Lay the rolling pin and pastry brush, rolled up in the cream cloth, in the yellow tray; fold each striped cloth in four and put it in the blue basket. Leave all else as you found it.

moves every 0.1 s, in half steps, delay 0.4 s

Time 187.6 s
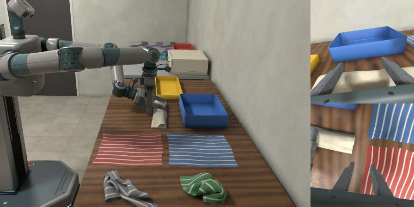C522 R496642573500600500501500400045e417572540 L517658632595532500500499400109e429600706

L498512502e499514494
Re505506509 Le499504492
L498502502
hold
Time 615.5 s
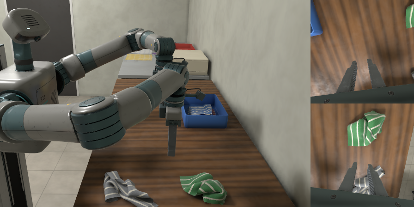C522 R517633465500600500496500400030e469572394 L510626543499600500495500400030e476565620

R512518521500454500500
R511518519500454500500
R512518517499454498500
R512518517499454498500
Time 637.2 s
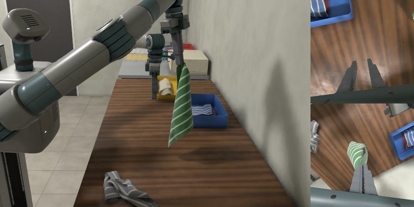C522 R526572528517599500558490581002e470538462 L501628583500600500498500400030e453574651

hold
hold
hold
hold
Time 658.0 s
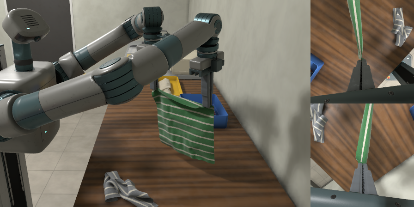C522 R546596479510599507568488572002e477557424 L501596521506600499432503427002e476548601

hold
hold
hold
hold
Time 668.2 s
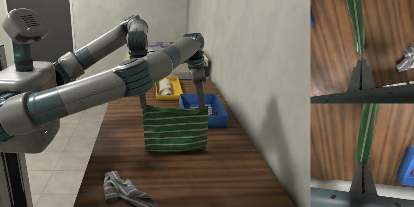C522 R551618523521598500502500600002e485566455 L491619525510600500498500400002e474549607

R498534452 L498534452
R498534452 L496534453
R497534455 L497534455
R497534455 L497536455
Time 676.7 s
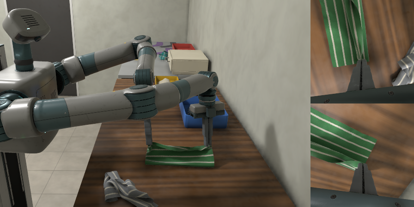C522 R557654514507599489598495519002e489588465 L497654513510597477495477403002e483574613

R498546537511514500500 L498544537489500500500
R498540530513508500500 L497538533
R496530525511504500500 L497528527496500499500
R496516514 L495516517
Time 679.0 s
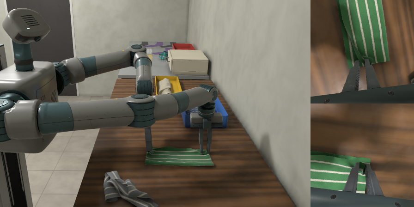C522 R558669526505600500600495498018e488598473 L497668526510594467495467406018e476587630

R514486497500500494500 L498488526511500500500
R509480497499500492500 L499482522510500499500
R508478497 L498480520508500499500
R505478496500500494500 L496482514508500499500e499478492
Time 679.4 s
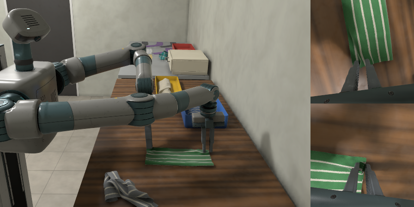C522 R562668527508600500600492498018e488598475 L497667530510596473495473404018e476584630

R503482497 L498484511
R499488498 L499490504504500501500
R499492498501500497500 L498494501
R497496499
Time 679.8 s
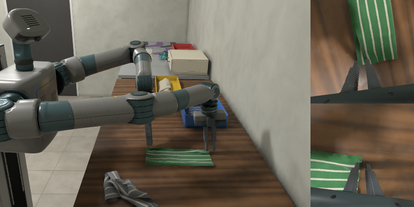C522 R564665526512599499599488498018e488596475 L497664534510597478495478402018e475581630

hold
hold
hold
R494492489503500501518 L503494501501492502518
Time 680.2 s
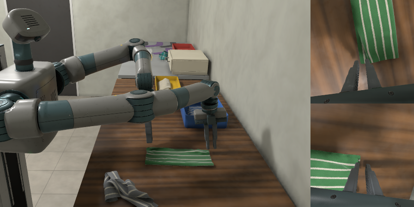C522 R565664527513599500599487498018e488595474 L498663535510598480495481402018e475579630

R492488482 L506490506499482504500
R489480470 L512482511501470508500
R487476464505500502500 L513478514500464511500
R487472458 L516474516500458511500
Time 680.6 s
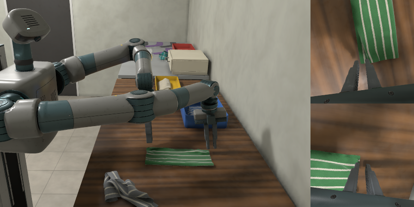C522 R565664526514599500599486498018e488595473 L497663535510598480495481402020e475579629

R487472456506500504500 L518474515498456511500
R485472458506500504500 L518476515498456513500
R482474460506500504500 L519478512498456513500
R476480462e502486446 L522482507500456513500e502488493
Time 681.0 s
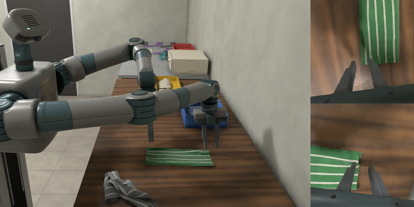C522 R563661522513599502599487498036e489593464 L500660537508598482512481403036e474578630

R468486464503500503500e500488445 L524486502500456511500e506488487
R463490466504500505500e501490449 L525490500500456511500
R462492469 L527494497500454511500
R460494470504500505500 L528496495500454511500
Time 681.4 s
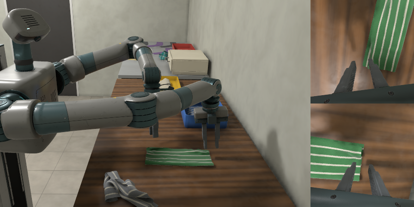C522 R561657516511599505599489498036e490590454 L503657540505598482537482409036e473576631

R458496470 L528496495500454511500
R458496470504500505500 L527496493499456509500
R458496472 L528496495499456509500
R458496472504500505500 L527496493500456511500
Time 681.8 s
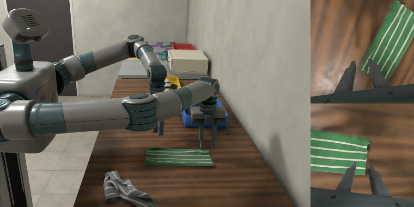C522 R556655510509599506600491497036e489588444 L508655540503599483560484422036e474575628

R458496472 L528496495500456511500
R457496473504500505500 L530496494500454511500
R457498473502500506500 L529500492499454509500
R450504477502500506500 L531506487499454509500
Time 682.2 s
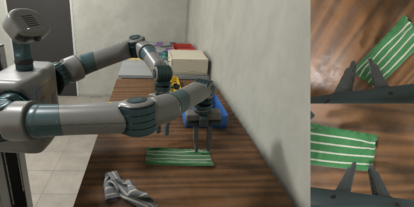C522 R549655506507599508600493497036e488588435 L512655539502599483579488440036e476574626

R443512484502498506500 L535514484499456509500
R435524491502498506500 L538526476501456508500
R429530497500498506500 L541536471501456508500e530514451
R433532502500500506500 L537538472500462506500
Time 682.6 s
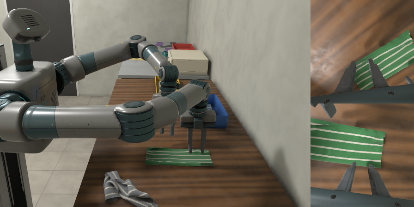C522 R543655502505599510600495497036e487587427 L517655538500599483592494462036e478574623

R443526505 L531532474499468504500
R463518502 L518520485
R479508501501500502500 L508510493500490500500
L501502497
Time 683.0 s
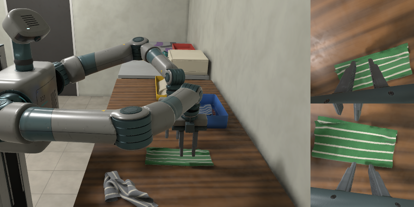C522 R532659500502599510600498498036e485589421 L524660534499599483599499487036e482576616

hold
hold
hold
hold
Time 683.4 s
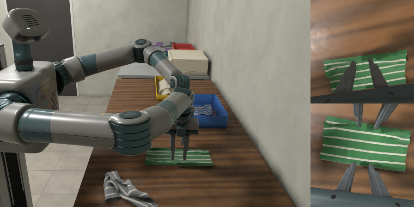C522 R527662501501599511600499498036e485591419 L527663532499599483600501498036e483578613

R501498502
hold
hold
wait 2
R498504501 L497502499
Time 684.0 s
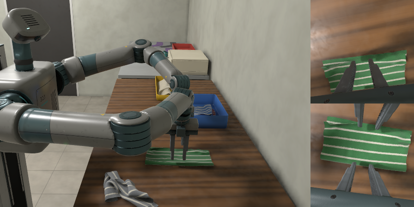C522 R527662501500599511600500498036e485591420 L527663531499599483600500498036e483578613

R498508501 L497506499498500501500
R498516501498500501500 L497512499496500499500
R498522501 L498516501
R498526501 L498520501496500499500
R499526503497500499500 L498520501494500500500
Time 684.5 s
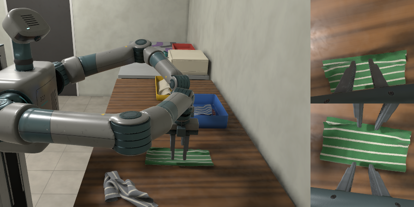C522 R527663502500599511600500498036e485591420 L527664531499598483600500498036e483578613

R498522501 L497518499
R498518501 L497512499496500499500
L497508499
R497504499500498500500
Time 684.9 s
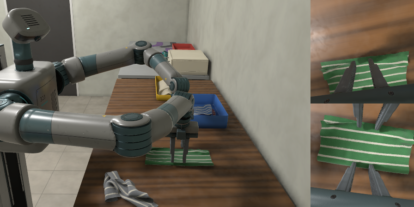C522 R527667502500600510600500498036e486593421 L527667531499598480600500498036e483580615

hold
hold
hold
hold
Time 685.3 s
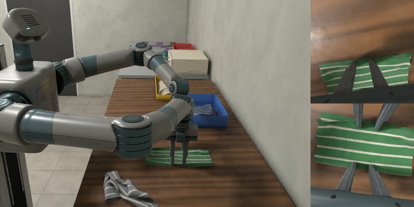C522 R527669502500600509600500498036e486595421 L527669531499598478600500498036e483582616

R498502501 L497500499
R498504501 L497504499
R497508499 L497506499
R497508499 L497508499
R497508499 L497508499
R497510499
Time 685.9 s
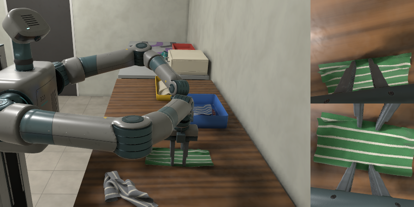C522 R527670502500600509600500499036e486595422 L527669531499598478600500498036e483582616

hold
R497508499
hold
hold
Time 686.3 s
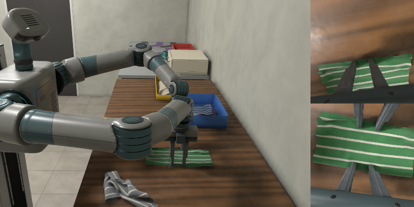C522 R527670502501600509600500499036e486595422 L527670531500598478600500498036e483583616

R497506499
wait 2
R497506499500500500497 L498506501500500500497
hold
L498506501500500500497
R499506498500500500497
L497506499500500500497
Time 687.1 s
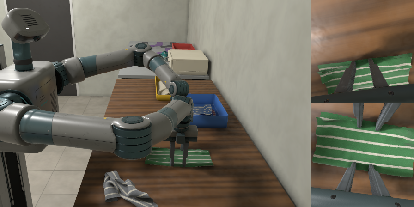C522 R527670502500600509600500499034e486595422 L527670531500598478600500498033e483583616

R499506498500500500497
L497506499500500500497
R497508499500500500497
L500506500500500500497
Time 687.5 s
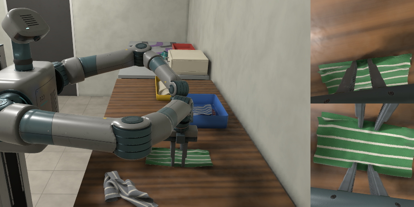C522 R527670502500600509600500499030e486595422 L527670531500598478600500498028e483583616

R497506499500500500497
L500506500500500500497
R499506498499500503497
L498506501500500500497
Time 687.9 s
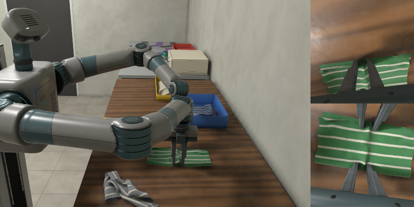C522 R527670502501600509600500499025e486595422 L527670531500598478600500498023e483583616

R499508498500500500497
L498506501500500500497
R497506499500500500497
L497506499500500500497
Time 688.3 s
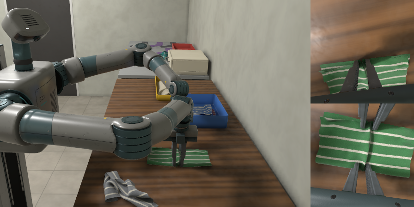C522 R527670502500600509600500499019e486595422 L527670531500597478600500498017e483583616

R497506499501500502497
L498506501500500500497
R497508499500500500497
R497506499 L498506501500500500497
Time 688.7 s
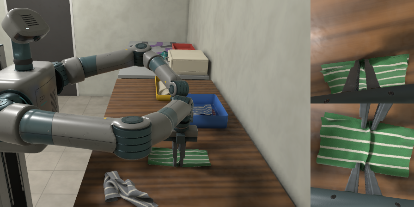C522 R527670502500600509600500499014e486595422 L527670531500597478600500498012e483583616

hold
hold
R497508499
hold
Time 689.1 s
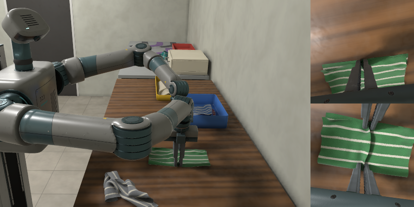C522 R527670502500600509600500499009e486596422 L527670531500597477600500498003e483583616

hold
R497506499
hold
R497508499
hold
hold
R497506499
hold
hold
R497508499
hold
hold
R497506499
L498508501
R497508499
hold
hold
R497508499500500500497 L498506501501500502497
hold
R497508499501500502497
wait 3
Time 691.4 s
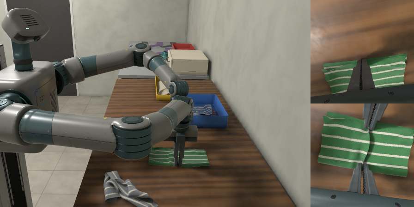C522 R527670502501600509600499499004e486596422 L527670531500597477600500498002e483583616

R497496499498502501500 L498494501
R497482499 L497482499
R497460499 L497460499
R496440499 L497442499
R496428499 L496430499
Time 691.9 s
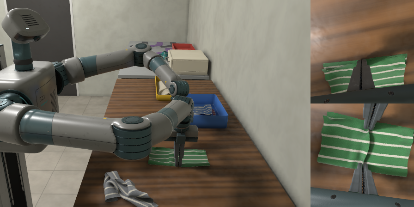C522 R527670502500600509600500499003e486596422 L527670531499597477600500498002e483583616

R496428501 L496428499
R500428500 L499428498
R500430500 L502430499
R502428499 L502430499502500499500
